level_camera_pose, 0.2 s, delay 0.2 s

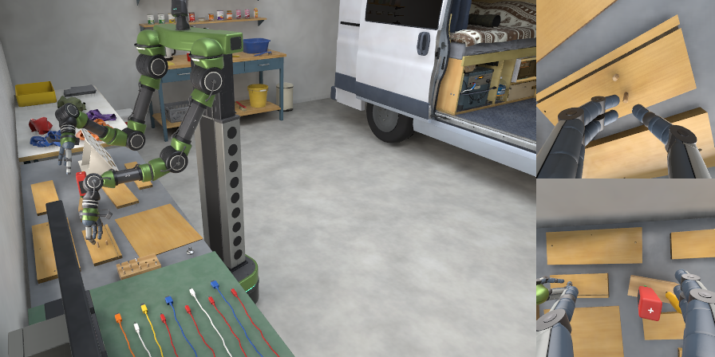R -894 757 1722, -20 96 -21, -55 7 83, 126, tips 0 -75 146, 12 74 147, -12 74 147. L -725 985 1498, -5 100 6, -2 6 -100, 17, tips 0 18 145, 12 -17 147, -12 -17 147. Base. Camera 1045, 0 43 90, 100 1 0
R276689680480596479445507583126t500500500i500500500m500500500 L319746624495600506498506400017t500500500i500500500m500500500 B500500500

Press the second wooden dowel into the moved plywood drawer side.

Rt500501500m500499500 L320745629499600500500500400018t500499500
